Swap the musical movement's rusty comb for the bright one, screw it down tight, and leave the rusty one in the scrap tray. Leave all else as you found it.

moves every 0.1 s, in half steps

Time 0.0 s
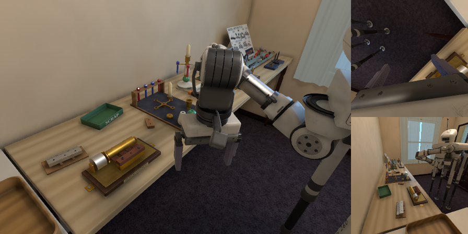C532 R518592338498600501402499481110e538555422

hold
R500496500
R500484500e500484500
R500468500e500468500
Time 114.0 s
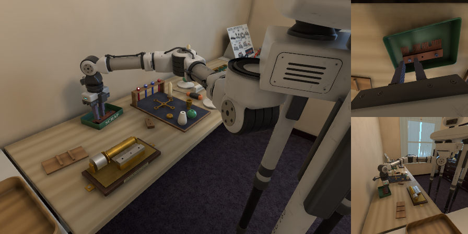C532 R419633445500600500543500590024e509563438

R500522500
R500512500
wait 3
R500500500500500500476
hold
hold
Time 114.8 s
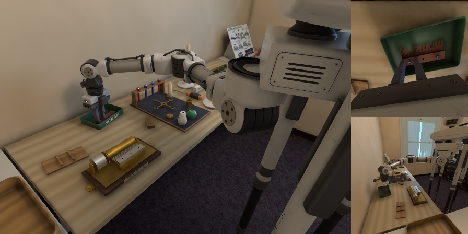C532 R419635445500600500543500590024e508565438

hold
hold
hold
hold
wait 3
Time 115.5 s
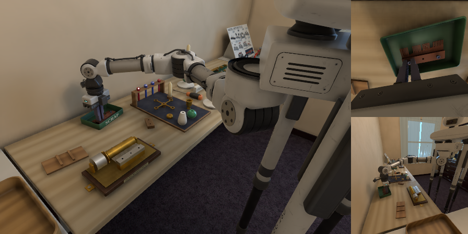C532 R419635445500600500543500590008e508565438

R500476500e501482502
R501452497500496500500e506470501
R509426484500470500500e515458504
R518416469500440500500e519456507
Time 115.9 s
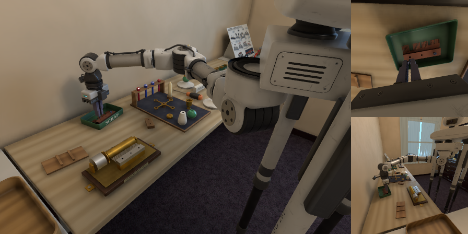C532 R420627444500600500536500593008e509560439

R529420449500410500500e533458509
R539440433499392498500e536470510
R548470417499382498500e539488512
R554488408499380498500e539498512
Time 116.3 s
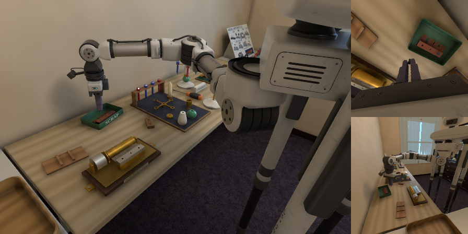C532 R427614431500600500465500594008e517553441

R556500404499380498500e536500510
R555502403499382498500e526502507
R555502403500382500500e523506506
R555502403500380500500e515508504
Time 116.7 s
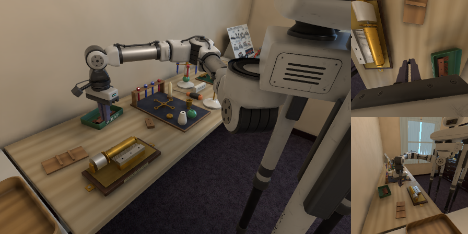C532 R439614411500600500407500536008e523553442

R556500404499380498500e509508503
R558502403499380498500e500510500
R557502402499382498500e496512501
R555502403499382498500e486506497
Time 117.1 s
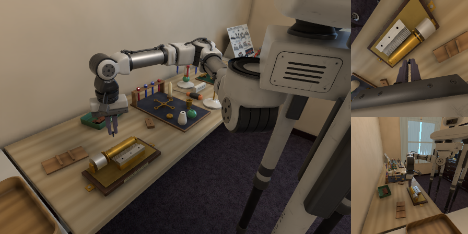C532 R450614391500600500412500453008e524555443

R551504411499388498500e481508496
R546508421500402500500e477510494
R531516446500434500500e481514496
R515524473499466498500e490514499
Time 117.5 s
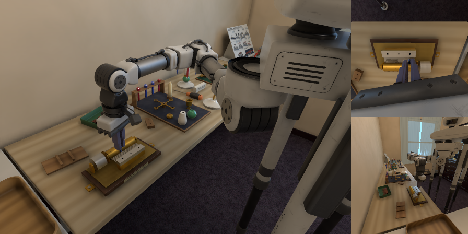C532 R460615375500600501460501408008e520557442

R504518492497488499500
hold
R500500500
hold
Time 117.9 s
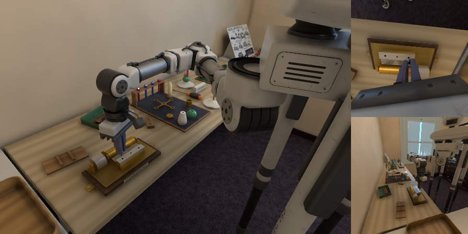C532 R460618374500600500465500406008e520558442

hold
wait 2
R499508503
R499516506502500499500
R499520506
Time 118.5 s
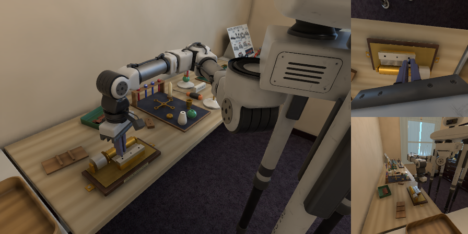C532 R460619375500600500465500406008e520559442

R499516503
R500512500
R500510500
hold
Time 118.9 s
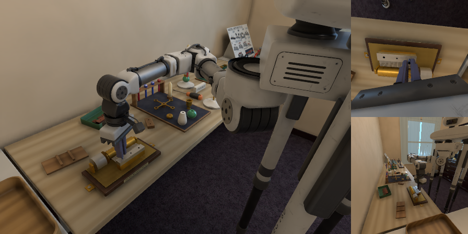C532 R460622375500600500465500406008e520561442

R500502500
hold
hold
R500506500
R500512500
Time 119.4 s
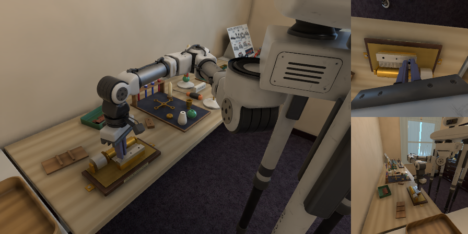C532 R460623375500600500465500406008e520561442

R500514500
R500514500500508500500
R501510502500546500500
R501504502501588502500e504504502
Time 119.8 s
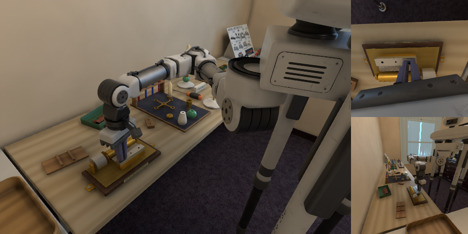C532 R460625375500600500447500415008e520563442

R501504502500612500500
R501504502500618500500e501502502
R503504501500620500500
R503504501500620500500e499500498
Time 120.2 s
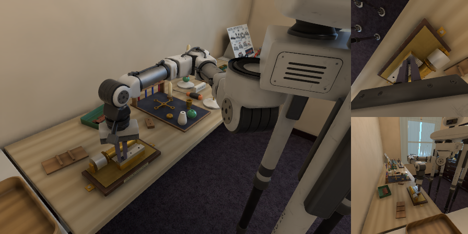C532 R460625375500600500402500482008e520563442

R503504501500618500500
R503504501500618500500
R502504499500618500500e501506502
R502504499499620498500
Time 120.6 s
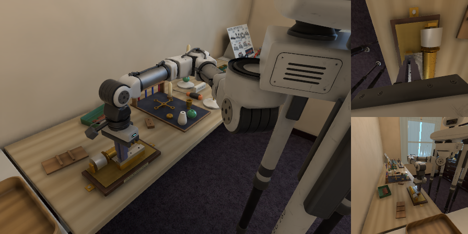C532 R461625375500600501420499560008e520564442

R502504499500620500500
R502504499500620500500e500508500
R500504500500618500500
R499504498500618500500
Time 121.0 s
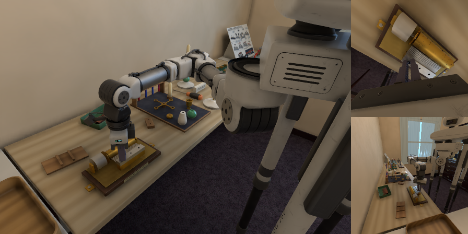C532 R461625375500600501491499600008e520565442

R499504498500618500500e497508499
R499504498498620501500
R499504498498620501500
R497504499500618500500e501506502
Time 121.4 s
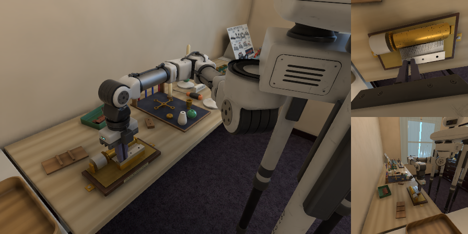C532 R461625375500600500568500573008e520567442

R497504499500618500500
R498504501500620500500
R498504501501620502500e499510498
R498504501501612502500
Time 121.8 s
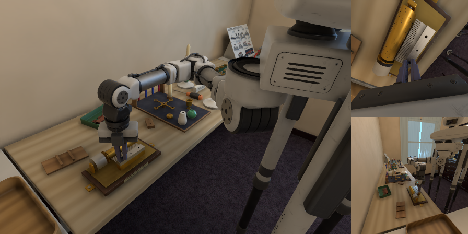C532 R460625374500600501600500499008e520569442

R498504501500572500500
R498504501500530500500
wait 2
R498504501500500500516
hold
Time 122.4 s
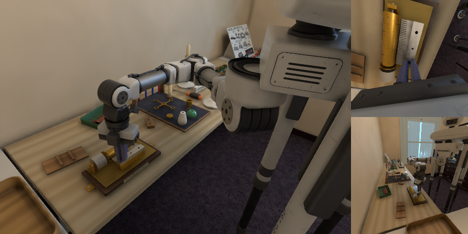C532 R460625374500600500597500477008e520569442

hold
hold
hold
hold
hold
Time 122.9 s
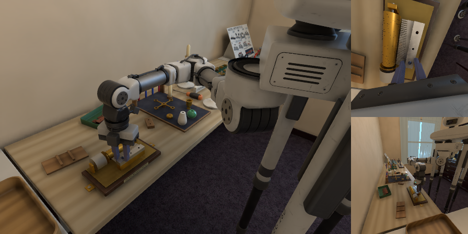C532 R460625375500600500597500477024e520570442

hold
R501478502
R497458509500496500500
R485456542500480500500e523472509
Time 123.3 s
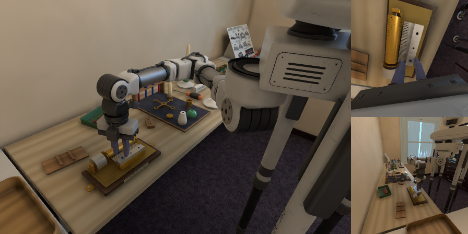C532 R460620376500600500598500480024e520568442

R470470578500466500500e536476510
R463482602500458500500
R458492610500454500500
R456496611500452500500
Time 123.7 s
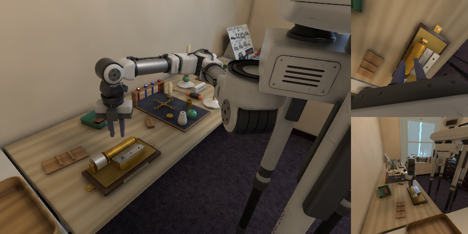C532 R452617397500600500600500510024e527565444

R458500610500450500500e519496504
R458500610500450500500e511492502
R458500613501452502500e503494501
R456500611501452502500e492498498
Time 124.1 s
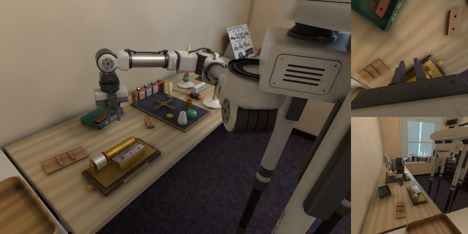C532 R443617420500600499590500543024e530565444

R456500611503452501500e484494498
R458500610503452501500e475492495
R458502610501450502500e469500494
R457508608500450500500e463502491
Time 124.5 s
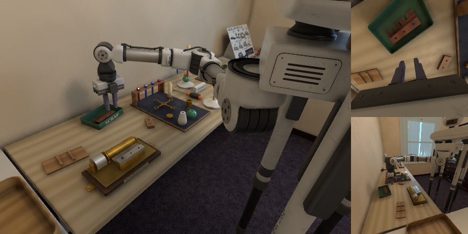C532 R434617442500600499570500571024e525564443

R458522606501450502500e454506490
R461542593503454501500e458512487
R468554574503460501500e458518487
R481552544503474501500
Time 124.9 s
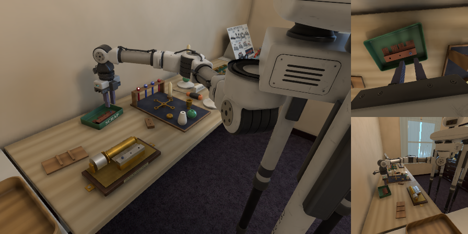C532 R427625460500600500546500589024e516566441

R491540518501488502500
R497524502
R497510499
hold
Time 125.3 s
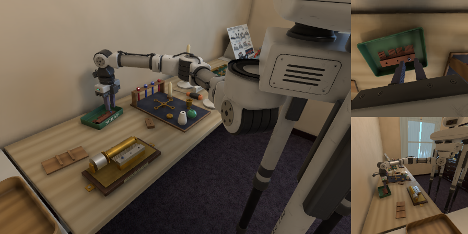C532 R427630461500600500544500590024e515569440

hold
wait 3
R499512498
R499524498
R499528498
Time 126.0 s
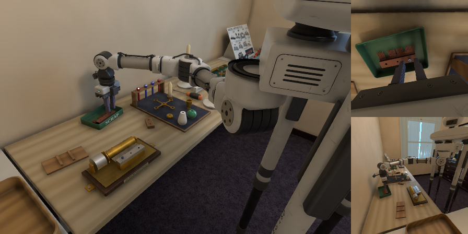C532 R427632461500600500544500590024e515570440

R498520501
R498510501
hold
hold
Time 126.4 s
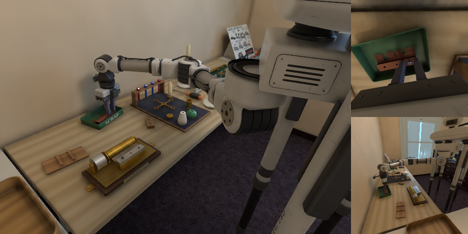C532 R426635461500600500544500590024e514572440

hold
R500500500500500500476
hold
hold
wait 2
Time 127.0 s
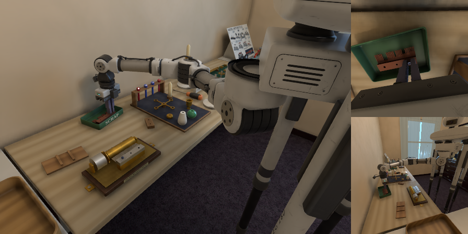C532 R426635461500600500544500590008e514572440

hold
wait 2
R500478500
R502454496500496500500
R510426486500474500500e514458507
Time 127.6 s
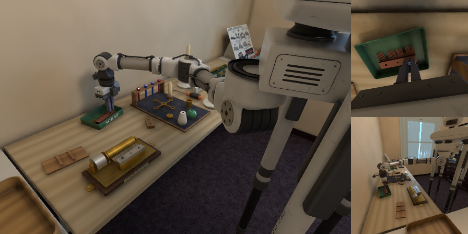C532 R427630461500600500543500590008e515570440

R519414471499446498500
R531418450499416498500
R543440431499394498500
R554466416500386500500
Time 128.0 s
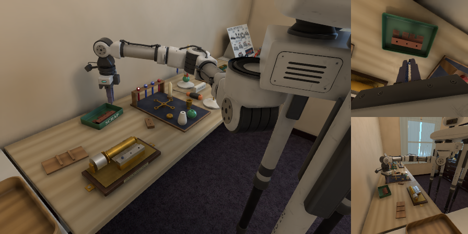C532 R432615452500600500490500600008e522563443

R559488405500386500500
R563500400499386498500
R562502398499386498500
R562502398499386498500e545484506
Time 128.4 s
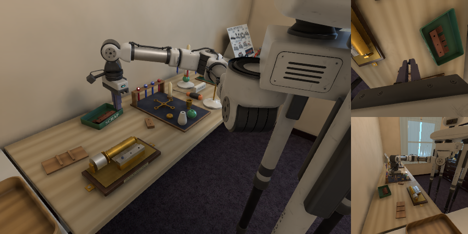C532 R445613432500600501421499561008e534565445

R561502401499384498500e537480504
R563502400499384498500e533490502
R562502398499386498500e526506502
R562502398499386498500e517508501
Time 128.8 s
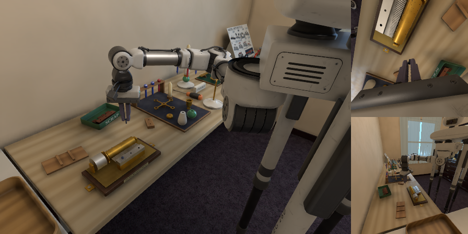C532 R458613411500600501401500484008e541563445

R561504401499386498500e513510501
R556506407499394498500e503510501
R551512418499406498500e494514499
R533520444499436498500e496516501
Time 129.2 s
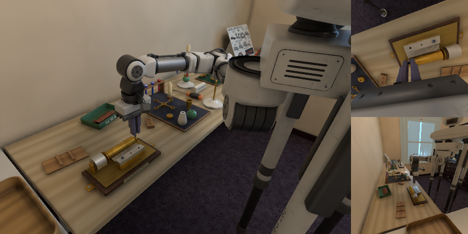C532 R469614392500600501439501421008e542565445

R517524472497468499500
R504516492497490499500
hold
hold
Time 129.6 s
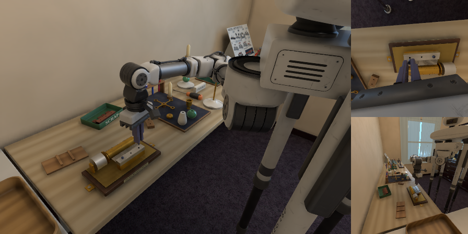C532 R472618389500600500451500413008e542567445

R499500498
hold
hold
hold
R498508501
